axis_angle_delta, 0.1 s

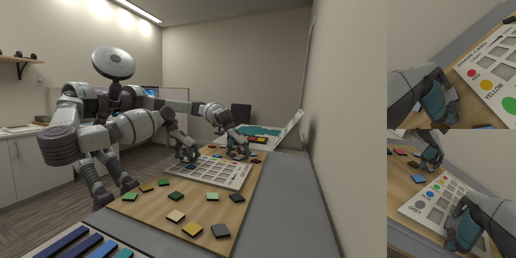R 709 12 23, -1 0 -100, 99 11 -1, 19, tips 24 31 134, 26 85 135, 8 56 79. L 894 239 15, 0 0 -100, -100 7 0, 26, tips 24 -26 133, 25 -91 136, 9 -54 93. Base. Camera 1230 -721 368, -54 82 -19, 83 55 3

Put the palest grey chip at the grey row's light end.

right position: 0.0 0.0 -0.2; gripper: 0.4; thumb: 0.1 0.6 -0.2; index: 0.1 -0.6 -0.2; middle: 0.0 0.0 0.0
left position: 0.0 0.0 -0.1; gripper: 2.6; thumb: 0.0 0.0 0.0; index: 0.0 0.0 0.0; middle: 0.0 0.0 -0.1
base: 0.0 0.0 0.0
